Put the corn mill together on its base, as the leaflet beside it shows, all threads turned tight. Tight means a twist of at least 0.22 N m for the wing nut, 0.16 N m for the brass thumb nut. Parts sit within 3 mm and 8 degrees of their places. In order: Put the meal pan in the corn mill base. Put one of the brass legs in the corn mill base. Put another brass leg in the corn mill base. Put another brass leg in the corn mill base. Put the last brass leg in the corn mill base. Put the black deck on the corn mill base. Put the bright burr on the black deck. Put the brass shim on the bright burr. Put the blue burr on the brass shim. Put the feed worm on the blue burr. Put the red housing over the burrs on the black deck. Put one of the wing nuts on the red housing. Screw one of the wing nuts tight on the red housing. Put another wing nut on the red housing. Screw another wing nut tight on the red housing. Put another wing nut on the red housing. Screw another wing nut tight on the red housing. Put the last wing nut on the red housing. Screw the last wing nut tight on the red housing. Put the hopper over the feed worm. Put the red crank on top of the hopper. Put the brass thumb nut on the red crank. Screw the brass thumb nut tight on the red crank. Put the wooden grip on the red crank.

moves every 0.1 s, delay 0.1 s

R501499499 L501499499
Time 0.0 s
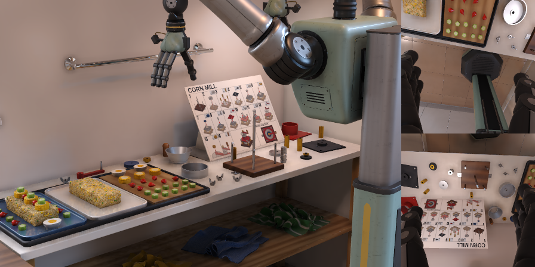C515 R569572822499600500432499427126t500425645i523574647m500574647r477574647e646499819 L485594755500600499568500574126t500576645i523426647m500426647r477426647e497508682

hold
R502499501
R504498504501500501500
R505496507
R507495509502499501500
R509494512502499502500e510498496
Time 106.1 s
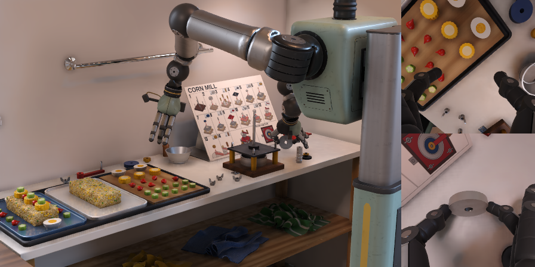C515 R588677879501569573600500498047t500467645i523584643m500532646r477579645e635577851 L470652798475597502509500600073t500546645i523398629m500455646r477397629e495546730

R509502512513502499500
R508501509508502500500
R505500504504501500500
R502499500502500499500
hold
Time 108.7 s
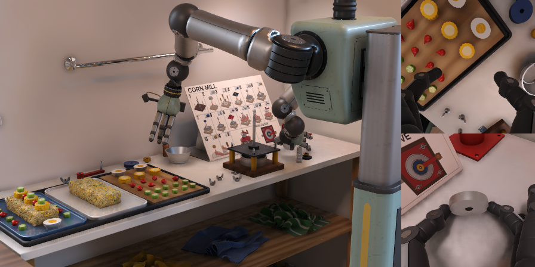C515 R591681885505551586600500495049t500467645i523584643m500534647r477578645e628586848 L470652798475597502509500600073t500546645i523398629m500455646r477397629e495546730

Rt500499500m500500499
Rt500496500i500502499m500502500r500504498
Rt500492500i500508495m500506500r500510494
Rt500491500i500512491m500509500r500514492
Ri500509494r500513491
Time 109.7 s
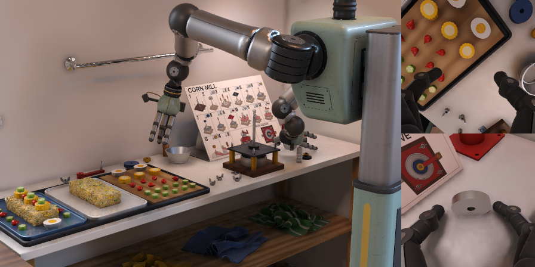C515 R591681885505551586600500495068t500457645i523600631m500542646r477600631e628587848 L470651798475597502509500600073t500546645i523398629m500455646r477397629e495546730

R501498500492500500500r500503497
R502497500484500501500r500503497e534474509
R500496500480500502500i500501499e544480506
R500496501479499501500e539486502
R500496502480499501500i500502498e528486501
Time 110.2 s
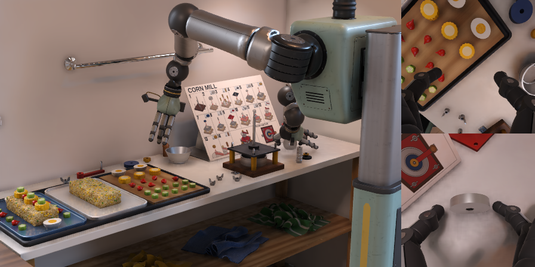C515 R591681885504567574600500494068t500457645i523601631m500542646r477602629e640579851 L470651798475597502509500600073t500546645i523398629m500455646r477397629e495546730

R500496502480500502500
R499497502480500501500
R500497502480500501500
R501497502480500501500
R501497502479500501500
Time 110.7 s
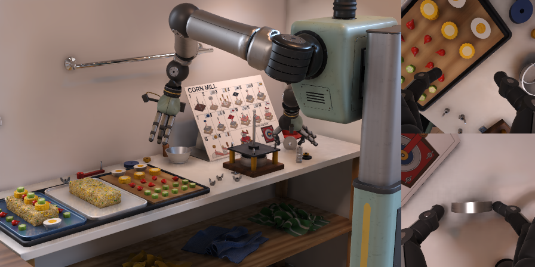C515 R591680886502590544600500495068t500457645i523601631m500542646r477603629e651573851 L470652798475597502509500600073t500546645i523398629m500455646r477397629e495546730

R501498502479500501500
R501498502480500501500
R501499502480500501500
R500498502480500501500
R500498502480500501500
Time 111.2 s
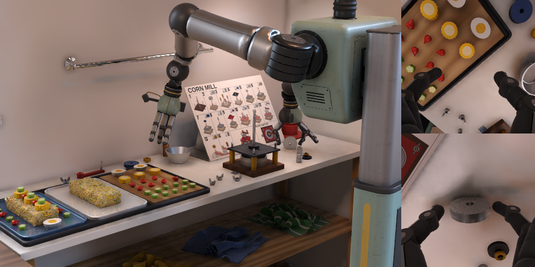C515 R592680887500600506600500496068t500457645i523601631m500542646r477603629e648572851 L470651798475597502509500600073t500546645i523398629m500455646r477397629e494546730

R501500501480500500500
R501501500481500500500e446512494
R501500500484500501500
R499496502490501501500
R498496500495501501500
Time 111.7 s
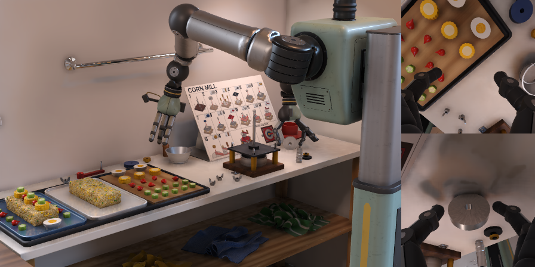C515 R592681888500596470600499497068t500457645i523601631m500542646r477603629e626577850 L470652798475597502509500600073t500546645i523398629m500455646r477397629e494547730

R500497498498500500500
hold
hold
hold
hold
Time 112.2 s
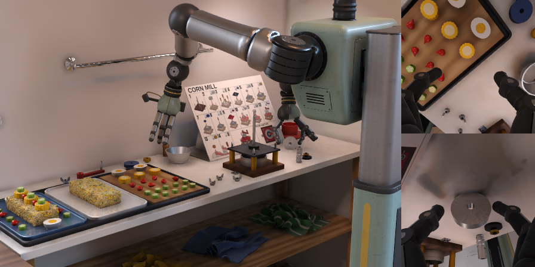C515 R591680889499594466600500496068t500457645i523601631m500542646r477603629e618581847 L470651798475597502509500600073t500546645i523398629m500455646r477397629e495546730

hold
R501498496
R502498495
hold
hold
hold
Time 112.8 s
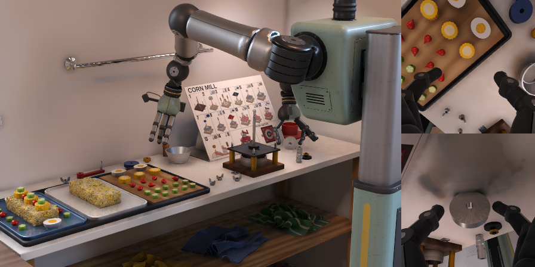C515 R592680888499594466600500496068t500457645i523601631m500542646r477603629e619580848 L471651798475597502509500600073t500546645i523398629m500455646r477397629e495546730

R502500497500502500500t500503500i500502498m500497500
R504500497500503500500t500505500m500495500
Rm500495500
R502499497500501500500t500505500m500495500
Rt500505500m500495500
Rt500505500m500495500
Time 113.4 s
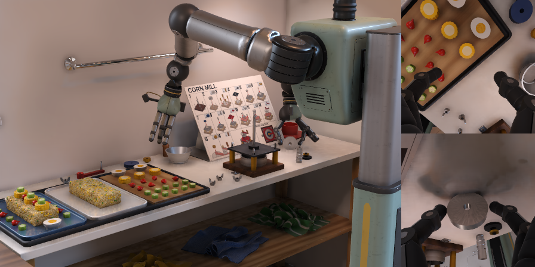C515 R593680889498594466600500493058t500461645i523600631m500537646r477603629e620581848 L471651798475597502509500600073t500546645i523398629m500455646r477397629e495546730

Rt500505500m500495500
Rt500505500m500495500
Rt500499500m500495500
Rt500502500i500502498r500499501
Rt500506499i500499500m500491498r500495504
Rt500511498i500496503m500486496r500494505
Ri500494505r500494505
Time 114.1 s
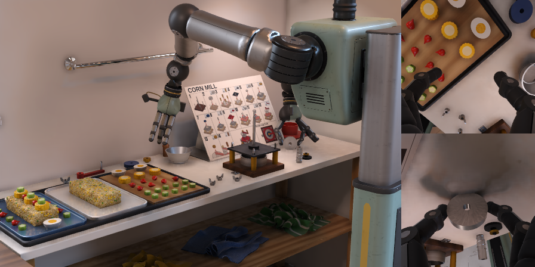C515 R593681889498594465600500493048t500465645i523599632m500531647r477601630e620581848 L470651798475597502509500600073t500546645i523398629m500455646r477397629e494546730

Rt500512498i500495504m500485497r500494505
Rt500511498i500497502r500494505
Ri500497502r500493505
Rr500493504
Ri500497502r500494504
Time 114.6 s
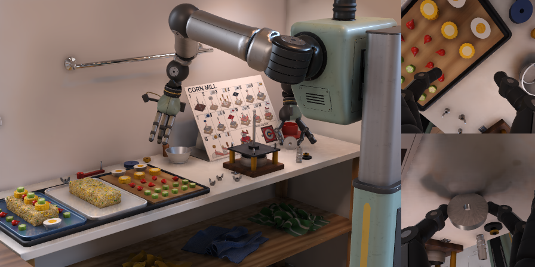C515 R592681889498594465600500493047t500466645i523590639m500531647r477592638e620581848 L470652798475597502509500600073t500546645i523398629m500455646r477397629e495546730

Rr500493504
R501499497501500500500r500493504
R501499495505500500500r500496502
R502498493510500499500r500497501
R502498492514500499500e547484508
